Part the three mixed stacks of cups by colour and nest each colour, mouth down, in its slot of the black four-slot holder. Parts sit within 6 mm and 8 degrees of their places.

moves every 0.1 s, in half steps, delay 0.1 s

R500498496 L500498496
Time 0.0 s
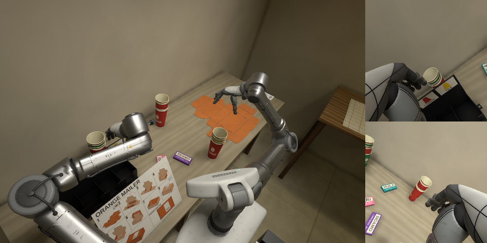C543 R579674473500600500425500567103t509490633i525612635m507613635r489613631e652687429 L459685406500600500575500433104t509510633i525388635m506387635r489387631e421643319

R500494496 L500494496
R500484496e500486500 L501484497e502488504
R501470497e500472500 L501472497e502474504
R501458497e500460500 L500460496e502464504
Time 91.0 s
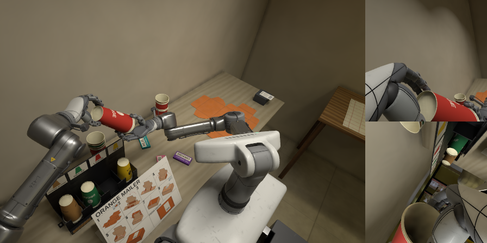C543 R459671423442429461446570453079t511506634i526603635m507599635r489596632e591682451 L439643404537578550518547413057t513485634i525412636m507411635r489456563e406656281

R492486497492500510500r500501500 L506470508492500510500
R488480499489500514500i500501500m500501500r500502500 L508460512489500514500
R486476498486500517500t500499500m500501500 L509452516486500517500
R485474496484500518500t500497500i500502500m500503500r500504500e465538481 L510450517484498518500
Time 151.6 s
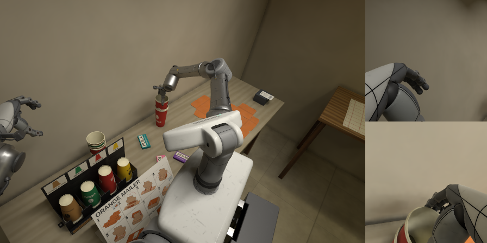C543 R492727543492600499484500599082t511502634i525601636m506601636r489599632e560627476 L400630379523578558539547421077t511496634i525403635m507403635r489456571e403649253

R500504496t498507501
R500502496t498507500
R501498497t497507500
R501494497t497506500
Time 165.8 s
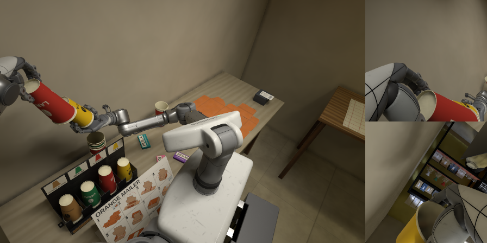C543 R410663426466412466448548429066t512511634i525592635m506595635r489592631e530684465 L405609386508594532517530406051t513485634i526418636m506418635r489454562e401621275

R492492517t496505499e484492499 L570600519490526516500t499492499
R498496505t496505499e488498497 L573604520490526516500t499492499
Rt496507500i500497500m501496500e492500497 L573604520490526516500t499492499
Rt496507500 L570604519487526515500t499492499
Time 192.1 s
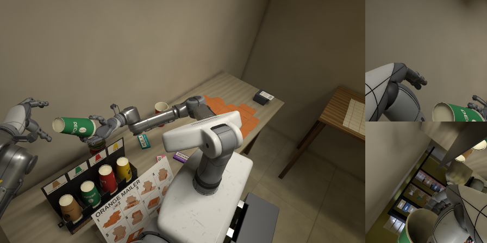C543 R420669411453429448458570442073t512507634i525597636m506597635r489595631e542680469 L403636383523578558540547421104t509510633i526388635m507388635r489456571e403653257

Rt498504500
Rt498505500
Rt498505500
Rt498505499
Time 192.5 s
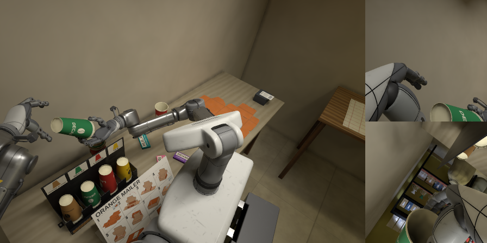C543 R420669410453429449458570442073t511507634i525597636m507597635r489595631e542681469 L403636383523578558540547421104t509510633i526388635m507388635r489456571e403653257

R503500497t498505499
R504502498t498504500
Rt498503500i500501500
Rt499502500m499497500
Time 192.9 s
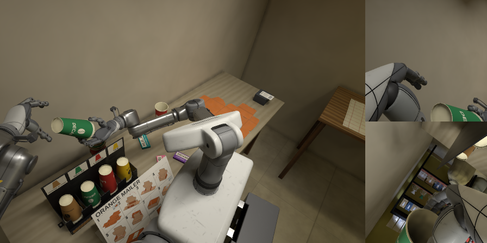C543 R420670410452429449458570442073t512507634i525597636m507597635r489595631e542681469 L403636383523578558540547421104t509510633i526388635m507388635r489456571e403653257

R501498497t499502500m499498500
Rt499501500r499500500
Rt499501500m500498500 L504504500t500497500i500505500m500504500
Rt499502500 L509514505502500499500t501494500i500509500m500507500
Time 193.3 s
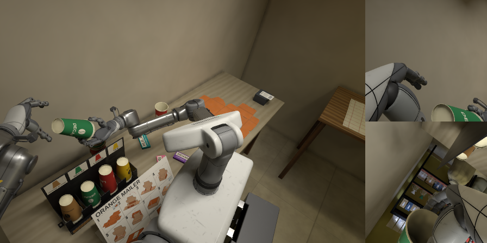C543 R420670410452429449458570442074t511506634i525598636m506597635r489595631e542681469 L403636383522578558540547421104t509510633i526388635m507388635r489456571e403653257

Rt499504500 L514526511t501492500i500510500m500510500
Rt499504500r500499500 L519536518504500498500t501491500i500510500m500510500
Rt499504500 L523540522t502490500i500510500m500510500
Rt499504500 L522538525t502490500i500510500m500510500
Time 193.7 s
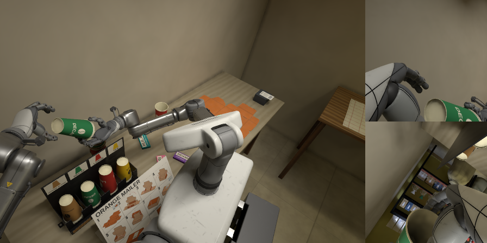C543 R420670410452429449458570442074t511507634i525598636m506597636r488595631e542681469 L406642386523577559540548422081t511499634i526402635m507400635r489456571e403658258

Rt499503500 L519530522t502490500i500510500m500511500
Rt499503500 L516522517t502490500i500510500m500511500
Rt499503500 L510512508t502489500i500505500m500506500
Rt499503500 L508504503t501496500i500505500m500505500
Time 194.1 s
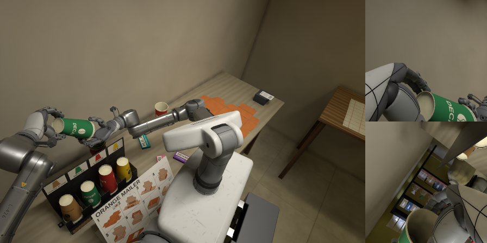C543 R420670410452429449458570442074t511507634i525598636m506597636r488594631e542681469 L409648391523577559540548422056t513486634i526415635m507414635r489456571e404665263

Rt499503500 L504500498t500498500i500501500m500501500r500500499
Rt499503500 Lt500495500i500503500m500503499r500500497
Rt499504500 Lt500494500r500500497
Rt499504500i499499500r500499500 Lt500492500i500504500m500504500r500500497
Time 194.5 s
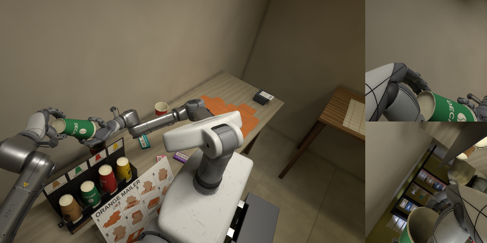C543 R420670410452429449458570442075t511507634i525598636m506597636r488594631e542681469 L410648391523577559540548422054t513485634i526416635m507414635r489456569e404665263

Rt499505500 Lt500493500i499505500m500504500r500500497
Rt498505500 Lt500493499m500505499r500500497
Rt498505500r500499500 Lt500493499r500500497
Rt498504500i500498500m501496499
Rt498504500 Lt500493499r500499498
Rt499502500i500499500m500498500 Lt500493500r500499498
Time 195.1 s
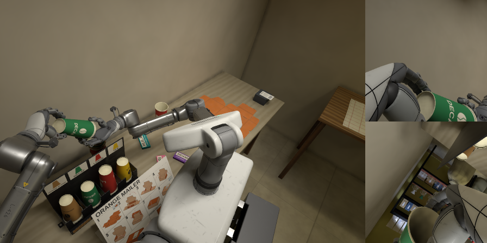C543 R420670410452429449458570442074t511507634i525598635m507597635r489593631e542681469 L410648391523577559540548422052t513485634i525417636m507416635r489456564e404665263

R501496497t500501500i500501500m499500501 L501498497t500493500m500503500r500499498
Rt500499500m499501501r500501500 L500496496500502500500t500493500r500499499
Ri500501500m500501500r500502500 Lt500493499i500503499
Rt500499500i500501500m500501500 Lt499493499
Rt500499500i500502500m500502500r500502500 Lt499494499
